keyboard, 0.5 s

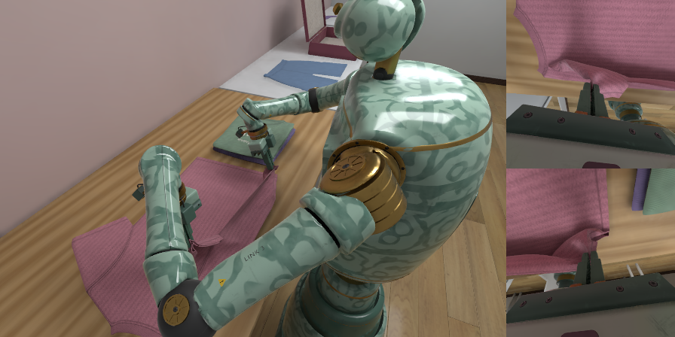R 71 638 858, 35 93 -13, 36 0 93, 4. L -148 570 461, 17 98 -11, 55 0 84, 4. Base. Camera 725, 1 61 80, 100 -2 0

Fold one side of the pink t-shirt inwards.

R> d4 r1 s2 k1 l2 x3 L> d6 r2 s2 k1 l2 x3
